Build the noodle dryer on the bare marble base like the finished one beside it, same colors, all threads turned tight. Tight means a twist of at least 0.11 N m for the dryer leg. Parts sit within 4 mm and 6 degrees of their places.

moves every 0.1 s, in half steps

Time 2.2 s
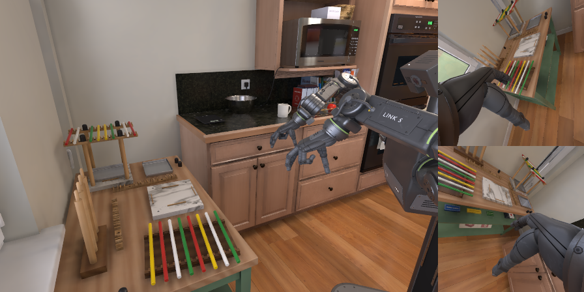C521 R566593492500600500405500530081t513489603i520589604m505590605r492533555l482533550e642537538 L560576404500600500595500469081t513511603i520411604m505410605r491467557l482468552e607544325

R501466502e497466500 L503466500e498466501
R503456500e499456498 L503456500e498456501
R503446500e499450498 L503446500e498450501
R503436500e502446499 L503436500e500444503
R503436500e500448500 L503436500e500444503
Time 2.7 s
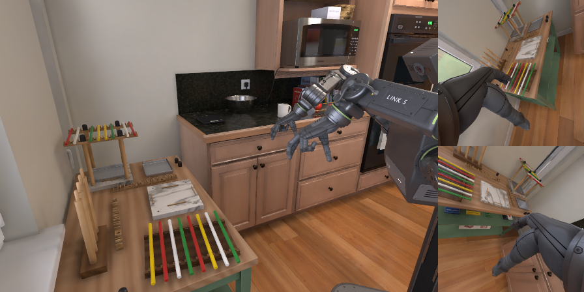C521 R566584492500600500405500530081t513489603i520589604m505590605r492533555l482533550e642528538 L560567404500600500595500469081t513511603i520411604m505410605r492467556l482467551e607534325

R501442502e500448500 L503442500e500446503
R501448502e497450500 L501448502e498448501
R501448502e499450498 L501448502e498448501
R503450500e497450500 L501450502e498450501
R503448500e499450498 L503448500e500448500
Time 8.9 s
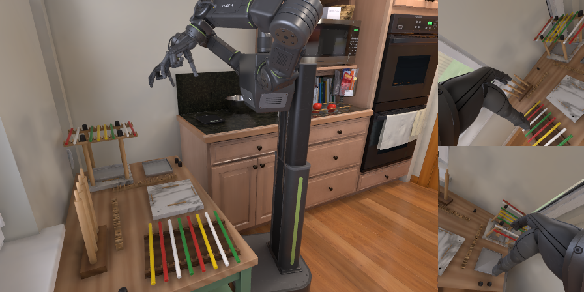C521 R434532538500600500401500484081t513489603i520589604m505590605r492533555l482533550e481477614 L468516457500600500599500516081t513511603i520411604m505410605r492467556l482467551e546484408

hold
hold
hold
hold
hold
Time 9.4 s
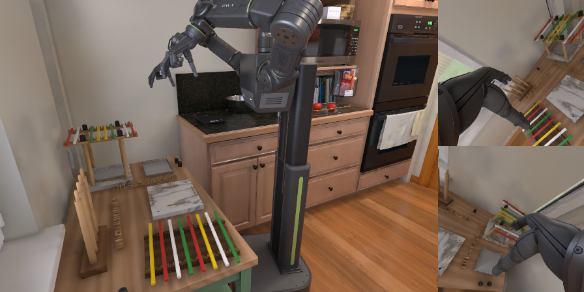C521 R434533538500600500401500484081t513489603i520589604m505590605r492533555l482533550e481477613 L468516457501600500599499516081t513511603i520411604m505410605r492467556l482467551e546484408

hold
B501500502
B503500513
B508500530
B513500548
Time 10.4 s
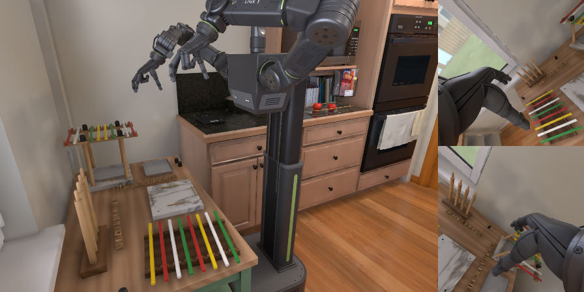C521 R426533504500600500408501460081t513489603i520589604m505590605r492533555l482533550e454477589 L479516433500600500592499540081t513511603i520411604m505410605r492467556l482467551e567484406

B504500515
hold
hold
hold
hold
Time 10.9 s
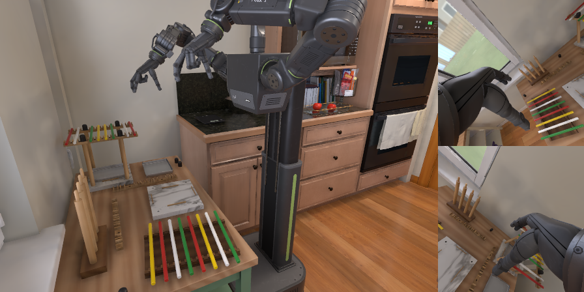C521 R426532501500600500409500458081t513489603i520589604m505590605r492533555l482533550e451477586 L482516432500600500591500542081t513511603i520411604m505410605r492467556l482467551e569484406

hold
hold
hold
hold
hold
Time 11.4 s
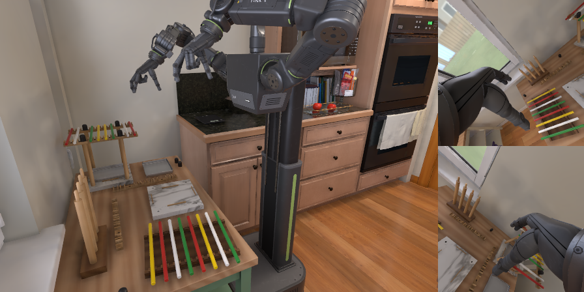C521 R426532501500600500409500458081t513489603i520589604m505590605r492533555l482533550e451477586 L482516432500600500591500542081t513511603i520411604m505410605r492467556l482467551e569484406

hold
hold
R504512486496492498500t500505501i500492501m500494500
R508528469493484498500t500511501i500486501m500489500
R505556454492476499500t500511501i500487500m500488500
R494578450495470504500t500512500i500489500m500488500
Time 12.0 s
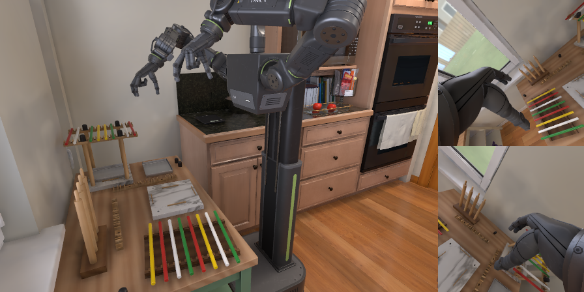C521 R427537496501600497413500451066t513499605i520576605m505580605r492533555l482533550e449480584 L482516432500600500591500542081t513511603i520411604m505410605r492467556l482467551e569484406

R471602469509466516500t500512500i500488500m500488500e469542463
R451618495519464529500t500512500i500488500m500488500e470546468
R449632514519462529500t500512500i500488500m500488500e470556481
R458644525514462520500t500511500i500490500m500488500e464586501
R470656539508466509500t500510500i500495500m500493500e465610527
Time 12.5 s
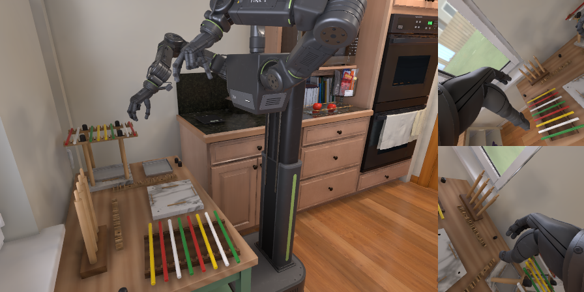C521 R418562493486599506430494429030t513517605i520558605m505561605r492533555l482533550e442491578 L481516432500600500591500542081t513511603i520411604m505410605r492467556l482467551e569484406

R478664555504470505500t500503500i500496500m500495500e472632547
R490660572500476500500t500504500i500498500m500497500e486622561
R500652581500480497500t500504499i500497499m500498499e499606564
R511638587500486494500t501514496i499493498m500493497r500501498l500500498e511600569 Le498496501
R518624589499490493500t500502500i500499500m500499500r500501500l500501500e521592571
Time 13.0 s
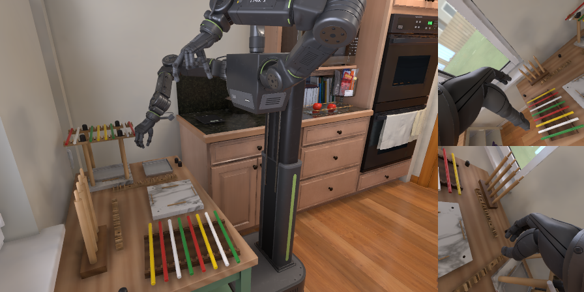C521 R416596507486599505444496418014t513526603i520552604m505554604r492534555l482533550e439516590 L481516432500600500591500542081t513511603i520411604m505410605r492467556l482467551e569484406

R523608583492500491500t501508498i500497499m500496499r500500499l500500499e529584575
R524592574482508489500t499494502i501504501m500503502r500500501l500500501e535576570
R523576567473518489500m500502501e544572570
R519566565467526489500
R515556574468532493500
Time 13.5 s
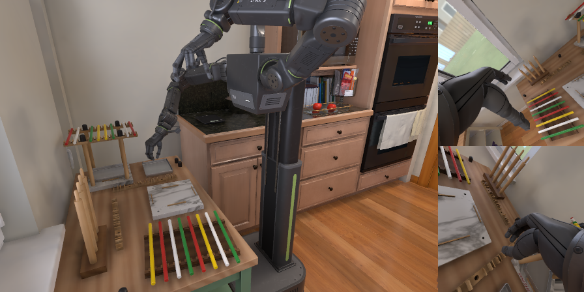C521 R420617523493599492437489423017t512525605i520554605m505554605r492534555l482533550e447533607 L481516432500600500591500542081t513511603i520411604m505410605r492467556l482467551e569483406

R510550583473532496500
R508544596480532501500
R506542603485532504500
R508540611491532508500
R509536618495530510500
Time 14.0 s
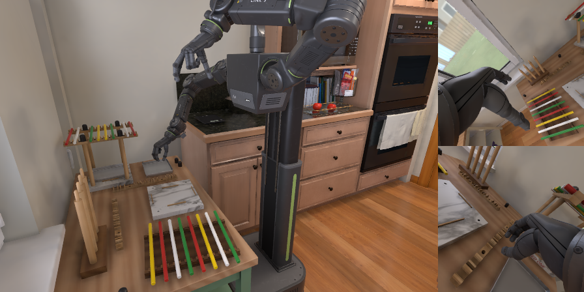C521 R422627543489597479421479443018t512524605i520555605m505554605r492534555l482533550e462542622 L481516432500600500591500542081t513511603i520411604m505410605r492467556l482467551e569483406

R512530626500528513500
R515524632504528515500
R516518633507528515500
R515514626509524514500
R513524589509518511500e512492511
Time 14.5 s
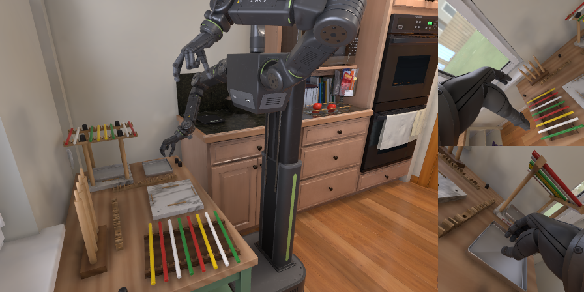C521 R423632569477596484413472458018t512524605i520555605m505554605r492534555l482533550e472538631 L481516432500600500591500542081t513511603i520411604m505410605r492467556l482467551e569483406

R507536549e498514494
R503532516
R501518504
hold
hold
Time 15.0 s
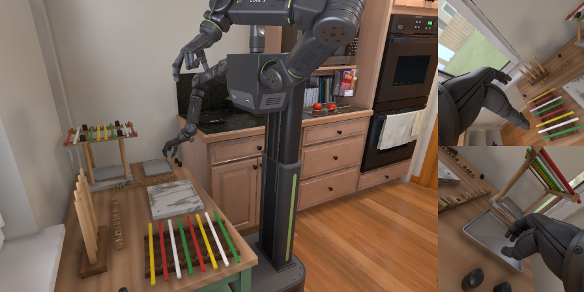C521 R424637578473596488412471463018t512524605i520555605m505554605r492534555l482533550e472540630 L481516432500600500591499542081t513511603i520411604m505410605r492467556l482467551e569483406

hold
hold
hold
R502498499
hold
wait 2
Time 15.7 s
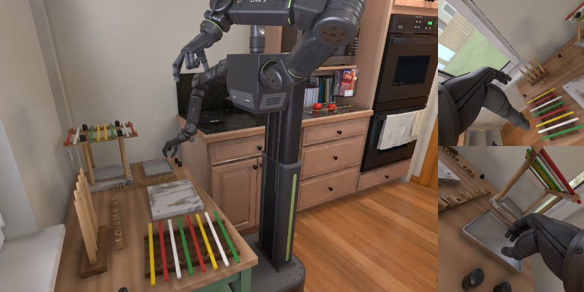C521 R424637578473596489412471463018t512524605i520555605m505554605r492534555l482533550e472540630 L481516432500600500591500542081t513511603i520411604m505410605r492467556l482467551e569483406

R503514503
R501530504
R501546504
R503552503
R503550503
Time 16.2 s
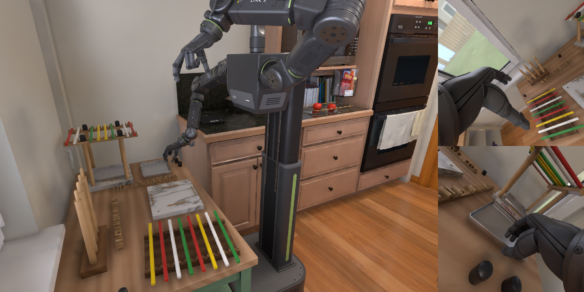C521 R424645579473596488412471462018t512524605i520555605m505554605r492534555l482533550e471545628 L481516432500600500591500542081t513511603i520411604m505410605r492467556l482467551e569483406

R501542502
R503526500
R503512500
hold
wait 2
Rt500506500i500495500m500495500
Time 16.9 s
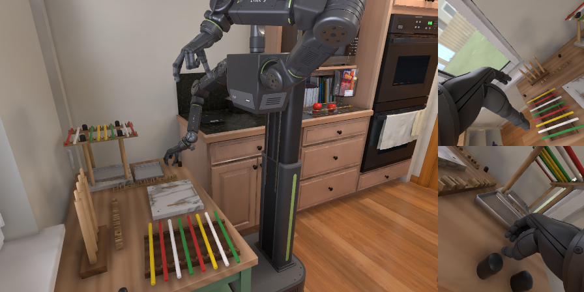C521 R424650579473596489412471463018t512524605i520555605m505554605r492534555l482533550e471549625 L481516432500600500591500542081t513511603i520411604m505410605r492467556l482467551e569483406

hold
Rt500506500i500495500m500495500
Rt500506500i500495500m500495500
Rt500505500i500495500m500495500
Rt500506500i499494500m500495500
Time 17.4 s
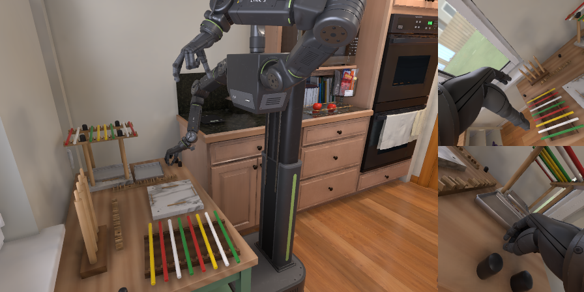C521 R424650579473596489412471463002t512532605i521547606m505546606r492534555l482533550e471549625 L481516432500600500591500542081t513511603i520411604m505410605r492467556l482467551e569483406

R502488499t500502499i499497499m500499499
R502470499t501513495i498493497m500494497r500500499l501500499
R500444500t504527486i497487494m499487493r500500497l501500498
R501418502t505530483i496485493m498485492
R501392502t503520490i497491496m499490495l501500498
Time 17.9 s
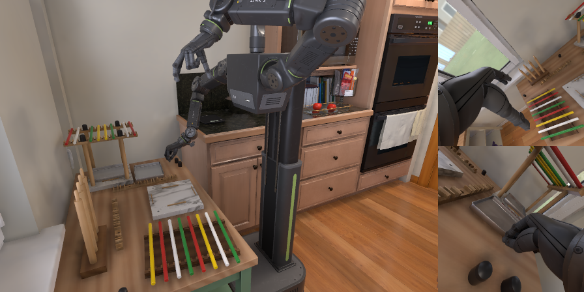C521 R424642579473596489412471463000t514544602i521540604m505540603r492534553l482533548e472543629 L481516432500600500591500542081t513511603i520411604m505410605r492467556l482467551e569483406

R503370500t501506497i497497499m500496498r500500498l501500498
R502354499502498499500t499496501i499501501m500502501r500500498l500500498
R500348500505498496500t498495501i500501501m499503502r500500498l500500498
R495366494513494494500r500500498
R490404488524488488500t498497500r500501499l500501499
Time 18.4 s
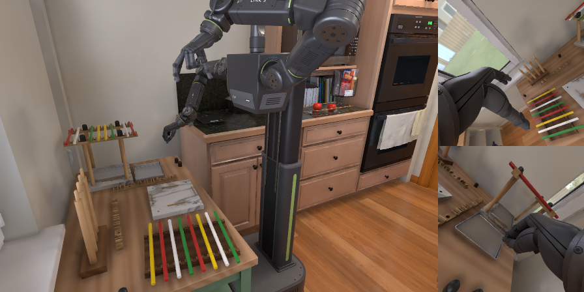C521 R424615579474596491412473462000t513542602i521543606m504540604r492534551l482533546e479521637 L481516432500600500591500542081t513511603i520411604m505410605r492467556l482467551e569483406

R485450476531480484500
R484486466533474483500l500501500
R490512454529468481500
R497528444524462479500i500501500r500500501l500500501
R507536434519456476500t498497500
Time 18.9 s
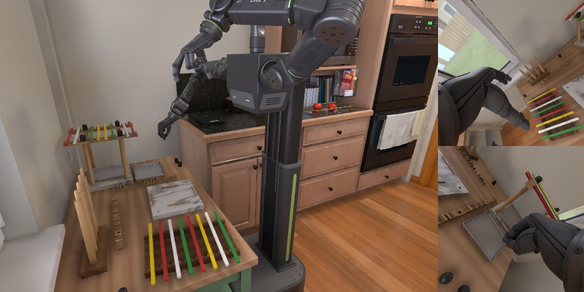C521 R421609572487599510420496441000t513541601i521543606m504540604r492535550l482534546e476524636 L481516432500600500591500542081t513511603i520411604m505410605r492467556l482467551e569483406

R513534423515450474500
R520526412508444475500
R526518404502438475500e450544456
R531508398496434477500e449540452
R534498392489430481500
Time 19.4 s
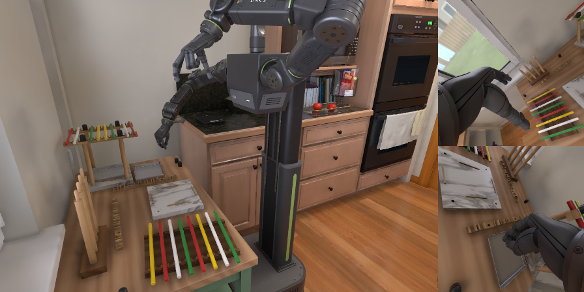C521 R426614553501599514452512413000t513541600i521544606m504539603r492534551l482534546e466535627 L481516432500600500591500542081t513511603i520411604m505410605r492467556l482467551e569483406

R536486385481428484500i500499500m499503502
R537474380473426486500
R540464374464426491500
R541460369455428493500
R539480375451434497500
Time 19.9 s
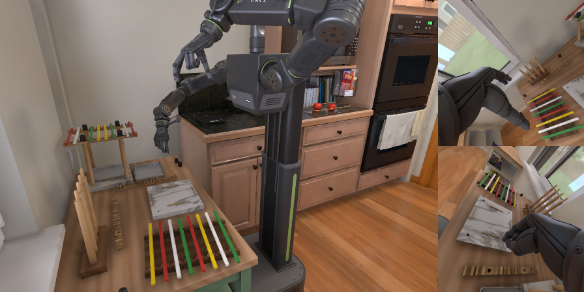C521 R434609526507600495506495400000t513540601i522544606m503540604r492534551l482534546e456544615 L481516432500600500591500542081t513511603i520411604m505410605r492467556l482467551e569484406

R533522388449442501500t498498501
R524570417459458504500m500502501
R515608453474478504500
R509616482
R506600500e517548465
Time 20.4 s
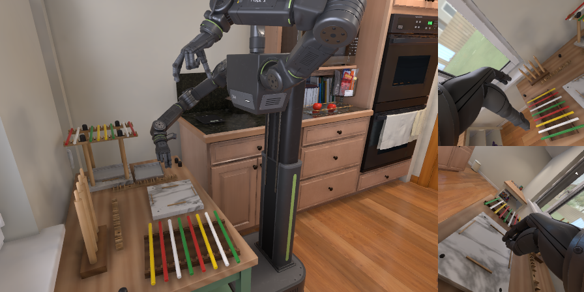C521 R438623508511595472534470411000t513540601i522544606m503540604r492534551l482534546e456561600 L481516432500600500591500542081t513511603i520411604m505410605r492467556l482467551e569484406

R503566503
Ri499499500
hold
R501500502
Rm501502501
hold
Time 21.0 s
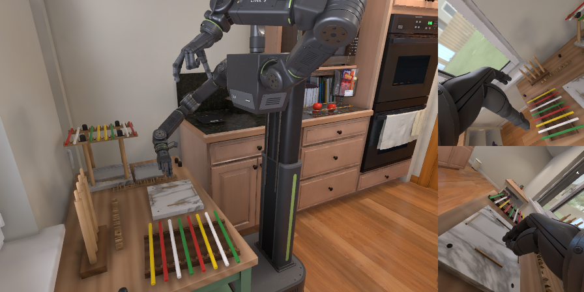C521 R438632508510595472533470411000t513540601i521544606m504540604r492534551l482534546e458565597 L481516432500600500591500542081t513511603i520411604m505410605r492467556l482467551e569483406

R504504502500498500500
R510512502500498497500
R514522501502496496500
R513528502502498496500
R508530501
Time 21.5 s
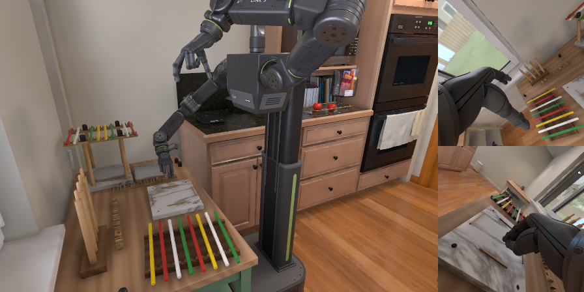C521 R440635508513595473534470411000t513540601i521544606m504541604r492534551l482534546e458567596 L481516432500600500591500542081t513511603i520411604m505410605r492467556l482467551e569483406

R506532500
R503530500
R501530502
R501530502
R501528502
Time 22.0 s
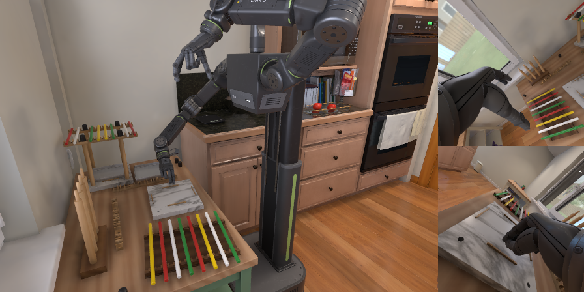C521 R441641508513595473534470411000t513540601i521544606m504541604r492534551l482534546e460570592 L481516432500600500591500542081t513511603i520411604m505410605r492467556l482467551e569483406

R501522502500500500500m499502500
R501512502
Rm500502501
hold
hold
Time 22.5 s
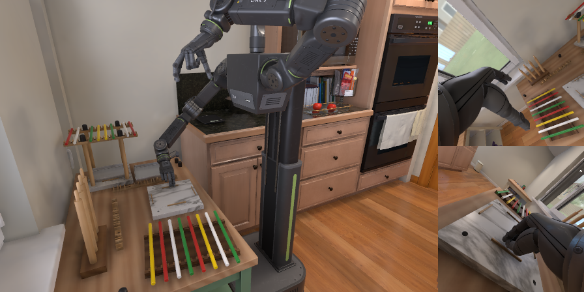C521 R441645508513595473534470411000t513540601i521544606m504541604r492534551l482534546e461572591 L481516432500600500591500542081t513511603i520411604m505410605r492467556l482467551e569483406

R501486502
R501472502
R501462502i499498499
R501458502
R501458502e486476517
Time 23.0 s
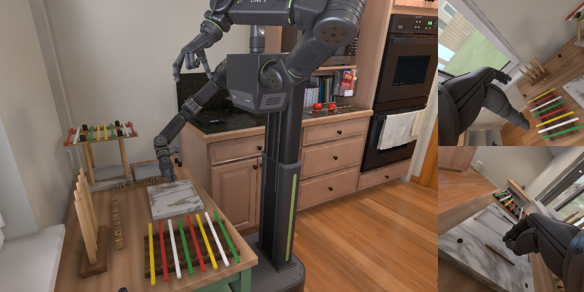C521 R440639508513595473534470411000t513540601i521543606m504541605r492534551l482534546e460569594 L481516432500600500591500542081t513511603i520411604m505410605r492467556l482467551e569483406

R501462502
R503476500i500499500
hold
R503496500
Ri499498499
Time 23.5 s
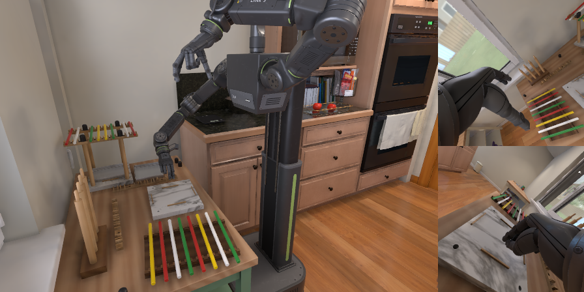C521 R441635508513595473534470411000t513540601i521544606m504541605r492534551l482534546e458566596 L481516432500600500591500542081t513511603i520411604m505410605r492467556l482467551e569483406

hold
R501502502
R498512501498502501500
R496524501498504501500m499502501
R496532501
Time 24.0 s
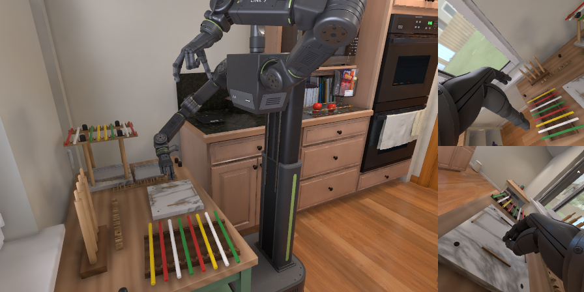C521 R440638508513595472533470411000t513540601i521543606m504541605r492534551l482534546e459568595 L481516432500600500591500542081t513511603i520411604m505410605r492467556l482467551e569483406

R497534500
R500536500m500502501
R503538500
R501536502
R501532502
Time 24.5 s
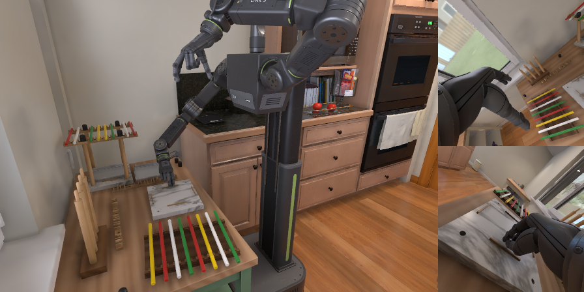C521 R440646508512595472533470411000t513540601i521543606m503541605r492534551l482534546e461572591 L481516432500600500591500542081t513511603i520411604m505410605r492467556l482467551e569483406

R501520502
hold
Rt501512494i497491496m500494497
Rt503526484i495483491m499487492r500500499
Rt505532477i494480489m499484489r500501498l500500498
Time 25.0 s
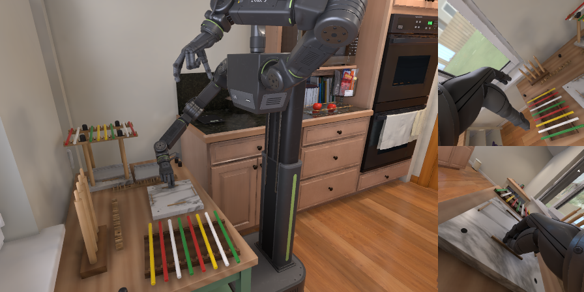C521 R440647508512595472533469411000t513545599i519541604m505540603r492534550l482534546e462573589 L482516432500600500591500542081t513511603i520411604m505410605r492467556l482467551e569483406

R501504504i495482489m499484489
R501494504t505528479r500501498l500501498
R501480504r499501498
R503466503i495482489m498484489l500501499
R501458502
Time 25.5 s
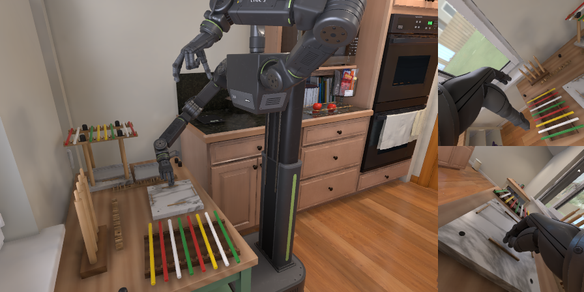C521 R440643508512595472533470410000t513548599i519541604m505539603r491536548l481535543e461572591 L481516432500600500591500542081t513511603i520411604m505410605r492467556l482467551e569483406

R503458503t503521485i496485492m498488492r500501498l500501498e484474521
R503462500t502514491i497490496m499492496e486476517
R501474502t500507496i499494499m499495499r500501498
R503486500500500500500t498499500i501497500m498499501r500501498l500501499
Rt497492501i501500500m499502502r500501499l500500499
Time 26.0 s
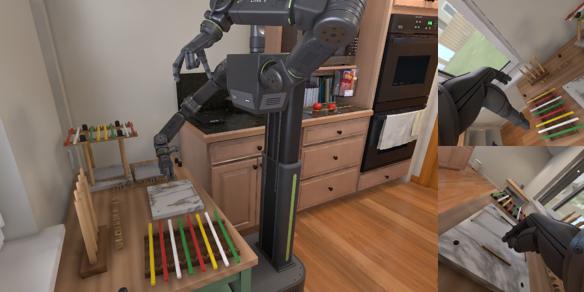C521 R440637508512595473533470410000t513545600i522542606m503539604r491537545l481536541e459568595 L481516432500600500591500542081t513511603i520411604m505410605r492467556l482467551e569484406

R501498502t498494501r500499502l501499501
Rr500499503l501498503
R500500500r500498504l501498504
R500510497498502501500t497496501i501501500r500499503
R499520496498504501500
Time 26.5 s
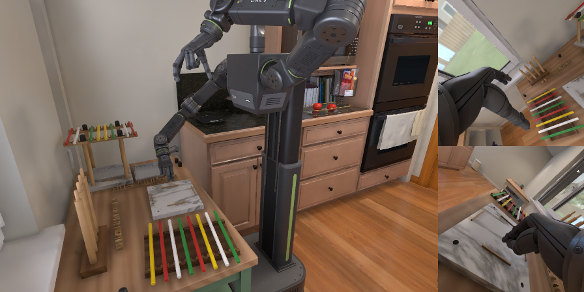C521 R440638508512595472532470410000t513542600i522541605m504539604r492535550l482534545e459568595 L481516432500600500591500542081t513511603i520411604m505410605r492467556l482467551e569484406

R497530497t497496500r500500501
R499532498l500500501
R500534500
R501534502i501502501
R501532502
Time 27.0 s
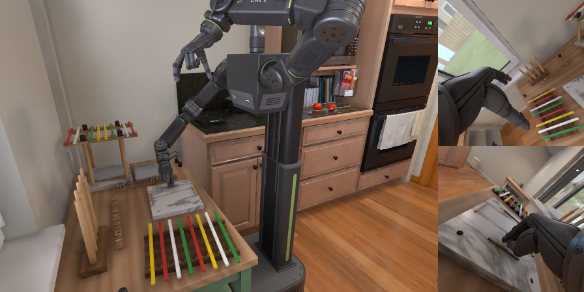C521 R439646507511595472532470410000t513542599i522541605m504539604r492535550l482534546e461572591 L481516432500600500591500542081t513511603i520411604m505410605r492467556l482467551e569484406

R503528503t496497501
R504518502
hold
R503516503
hold
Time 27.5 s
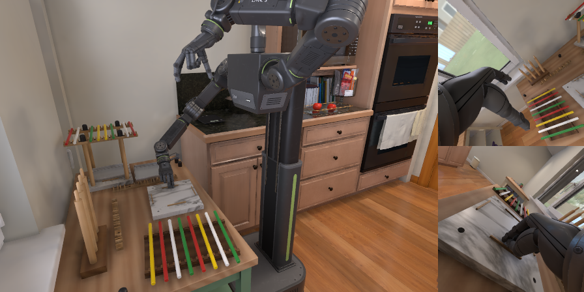C521 R439647507511595471532469410000t513542599i522542605m504538602r492535550l482534546e462573589 L482516432500600500591500542081t513511603i520411604m505410605r492467556l482467551e569483406

Ri501502501m499504504
R501514504
R501504504
R501490504
R501476504
R501464502
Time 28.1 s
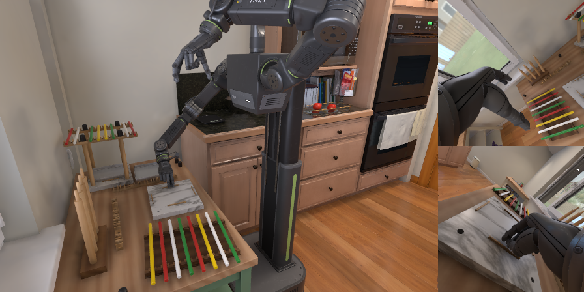C521 R439645507511595472532470410000t513542599i523544606m503539605r492535550l482534546e461572591 L481516432501600500591499542081t513511603i520411604m505410605r492467556l482467551e569484406

R504458502m500503501
R504460502i500499500
R503472500m500502501
Ri499499500
hold
